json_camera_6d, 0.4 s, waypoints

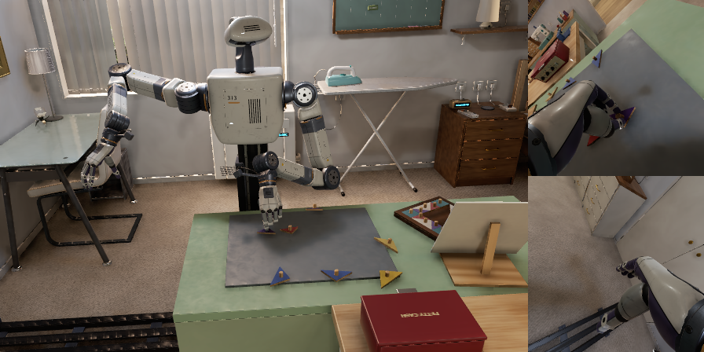R -589 19 1609, 4 91 42, -67 33 -66, 96, tips 15 -12 123, 21 106 124, 4 106 125, -13 107 122, -28 104 102. L 9 173 1530, 4 91 42, -9 -41 91, 1, tips 15 -36 124, 16 -60 126, 6 -44 71, -10 -40 63, -21 -39 57. Base. Camera 1684, -4 -91 -42
{"right": {"position": [-0.589, 0.019, 1.609], "rotation": [0.739, 0.250, -0.626, -0.673, 0.335, -0.660], "gripper": 0.096, "thumb": [0.015, -0.012, 0.123], "index": [0.021, 0.106, 0.124], "middle": [0.004, 0.106, 0.125], "ring": [-0.013, 0.107, 0.122], "little": [-0.028, 0.104, 0.102]}, "left": {"position": [0.009, 0.173, 1.530], "rotation": [-0.995, 0.075, -0.061, -0.086, -0.415, 0.906], "gripper": 0.001, "thumb": [0.015, -0.036, 0.124], "index": [0.016, -0.060, 0.126], "middle": [0.006, -0.044, 0.071], "ring": [-0.010, -0.040, 0.063], "little": [-0.021, -0.039, 0.057]}, "base": [0.000, 0.000, 0.000]}

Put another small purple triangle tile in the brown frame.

{"right": {"position": [-0.589, 0.019, 1.609], "rotation": [0.739, 0.250, -0.626, -0.673, 0.335, -0.660], "gripper": 0.096, "thumb": [0.015, -0.012, 0.123], "index": [0.021, 0.106, 0.124], "middle": [0.004, 0.106, 0.125], "ring": [-0.013, 0.107, 0.122], "little": [-0.028, 0.104, 0.102]}, "left": {"position": [0.051, 0.149, 1.483], "rotation": [-0.995, 0.074, -0.060, -0.086, -0.414, 0.906], "gripper": 0.000, "thumb": [0.015, -0.039, 0.124], "index": [0.015, -0.057, 0.125], "middle": [0.006, -0.044, 0.071], "ring": [-0.010, -0.040, 0.063], "little": [-0.021, -0.039, 0.057]}, "base": [0.000, 0.000, 0.000]}
